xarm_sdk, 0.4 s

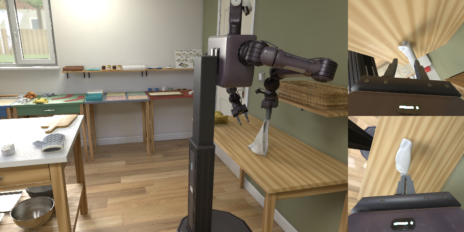R 286 -42 255, 10 16 -98, 87 47 16, 2. L 277 226 148, 4 -76 -65, 82 -34 45, 45. Base. Camera -589 -1359 676, 21 94 -27, 98 -22 0
right.set_servo_cartesian([286.4, -42.3, 255.3, 170.5, -5.0, 119.2])
right.set_gripper_position(18)
left.set_servo_cartesian([276.7, 226.1, 148.4, 145.1, 37.9, 44.3])
left.set_gripper_position(346)
base.move(0.0, 0.0, 0.0)

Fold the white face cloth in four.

right.set_servo_cartesian([297.6, -45.3, 312.3, 171.2, -7.2, 106.1])
right.set_gripper_position(0)
left.set_servo_cartesian([291.3, 212.5, 161.2, 153.5, 51.5, 57.0])
base.move(0.0, 0.1, 0.0)
